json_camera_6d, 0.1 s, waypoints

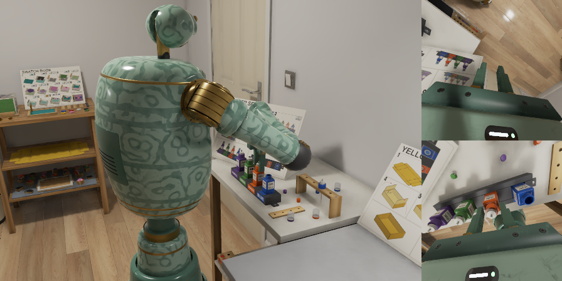R 183 97 1478, 2 94 35, 29 33 -90, 35. L -61 -88 1805, 3 95 32, -70 -21 69, 24. Base. Camera 691, -3 -94 -33
{"right": {"position": [0.183, 0.097, 1.478], "rotation": [0.956, -0.117, 0.269, 0.292, 0.326, -0.899], "gripper": 0.035}, "left": {"position": [-0.061, -0.088, 1.805], "rotation": [-0.715, 0.247, -0.654, -0.698, -0.208, 0.685], "gripper": 0.024}, "base": [0.000, 0.000, 0.000]}

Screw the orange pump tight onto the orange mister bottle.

{"right": {"position": [0.183, 0.098, 1.478], "rotation": [0.562, -0.295, 0.773, 0.827, 0.183, -0.532], "gripper": 0.035}, "left": {"position": [-0.060, -0.088, 1.805], "rotation": [-0.722, 0.242, -0.648, -0.691, -0.216, 0.689], "gripper": 0.024}, "base": [0.000, -0.001, 0.000]}
